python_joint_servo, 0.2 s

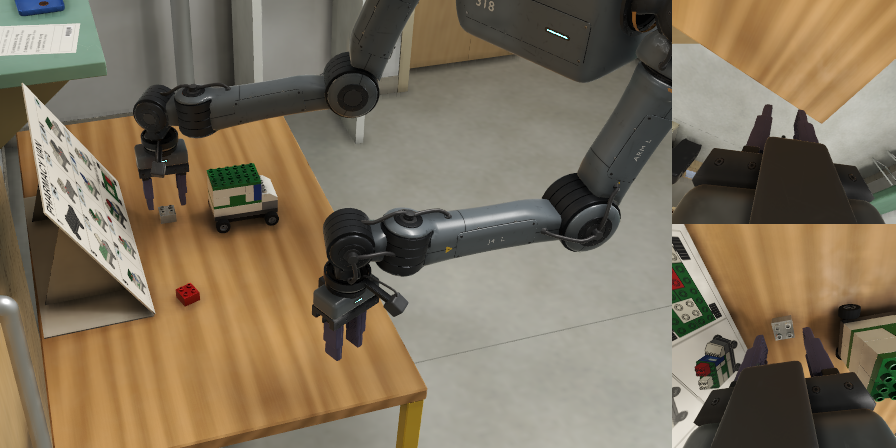R joints 11 8 40 72 16 -86 61, 381 -561 51, -1 0 -100, -88 47 1, 52. L joints 13 -8 -26 82 -11 -97 -53, 455 9 124, 0 0 -100, -100 2 0, 33. Torso joints 518. Base. Camera 1219 728 1183, -56 -55 -62, -72 70 3
right.servo_j([0.194, 0.143, 0.702, 1.252, 0.275, -1.494, 1.068])
right.gripper.move(0.052)
left.servo_j([0.222, -0.135, -0.459, 1.431, -0.192, -1.691, -0.923])
left.gripper.move(0.033)
torso.move(0.518)
base.move(0.000, 0.000, 0.000)

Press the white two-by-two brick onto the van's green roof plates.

right.servo_j([0.195, 0.141, 0.706, 1.242, 0.273, -1.479, 1.066])
